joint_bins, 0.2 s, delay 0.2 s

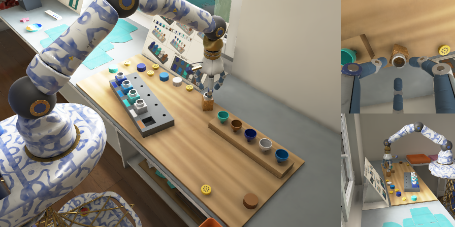R joints 4 51 -12 74 12 56 -63, 621 -115 111, 1 0 -100, 72 70 1, 47, tips 0 -32 146, 27 16 147, -27 16 147. Torso joints 506. Base. Camera -40 -661 798, 47 55 -69, 75 -66 -2

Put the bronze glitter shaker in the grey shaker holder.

128 130 129 130 128 124 128 84 128 128 128 128 128 128 128 128 128 128 128 128 128
